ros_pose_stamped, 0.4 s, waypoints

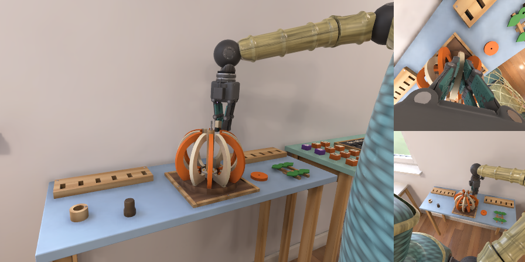R 684 -216 175, 0 1 -100, -94 -35 0, 11. Camera 106 321 348, 78 -58 -24, -59 -81 3
pose: {position: {x: 0.6841, y: -0.2157, z: 0.1749}, orientation: {x: -0.823, y: 0.569, z: 0.004, w: 0.003}}
gripper: {position: 0.0114}

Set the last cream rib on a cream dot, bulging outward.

pose: {position: {x: 0.6833, y: -0.2166, z: 0.1712}, orientation: {x: -0.823, y: 0.569, z: 0.004, w: 0.003}}
gripper: {position: 0.0000}
